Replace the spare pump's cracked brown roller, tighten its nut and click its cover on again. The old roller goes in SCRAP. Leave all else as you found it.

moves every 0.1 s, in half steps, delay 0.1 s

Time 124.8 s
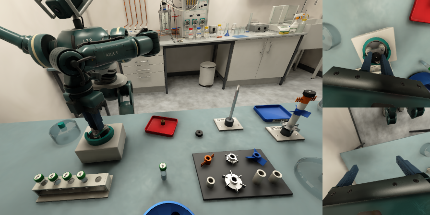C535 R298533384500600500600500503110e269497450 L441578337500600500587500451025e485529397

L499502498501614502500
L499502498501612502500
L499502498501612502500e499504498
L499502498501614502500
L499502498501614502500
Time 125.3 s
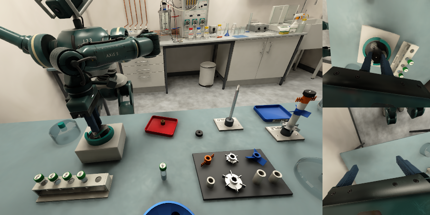C535 R298533384500600500600500503110e269497450 L441578337500600500500500400025e485531397

L499502498501614502500e499506498
L499502498501612502500
L499502498500612500500
L500502500500612500500e500500500
L500502500500612500500
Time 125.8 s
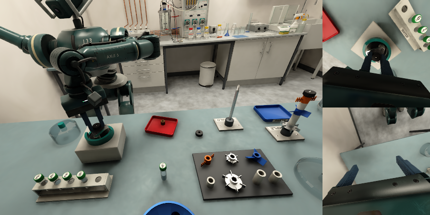C535 R298533384500600500600500503110e269497450 L441578337500600500413500451025e485532397

L500502500500614500500
L500502500501614502500e500502500
L500502500501604502500
L500502500501566502500
L500502500500524500500
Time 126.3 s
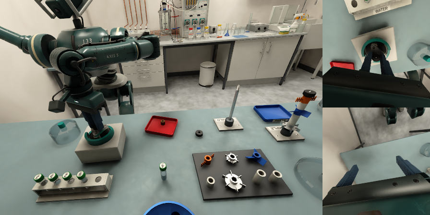C535 R298533384500600500600500503110e269497450 L441578337500600500412500547025e485533397

hold
hold
L500502500500500500510
L500502500500500500509
hold
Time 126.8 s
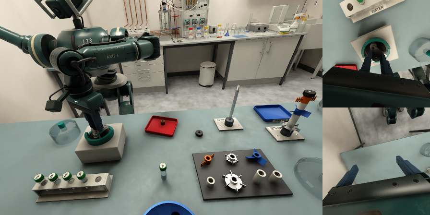C535 R298533384500600500600500503110e269497450 L441578337500600500414500551029e485533397

hold
L500498500500474500500
L500498500500430500500
L500500500500398500500e501492502
L500500500500390500500
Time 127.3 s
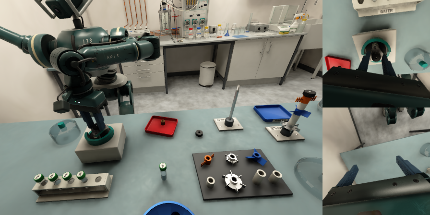C535 R298533384500600500600500503110e269497450 L441578337500600500402500519034e485533397

L500498500500388500500
L499498498500388500500
L499500498499388498500e498492501
L500500500499386498500
L500500500500386500500
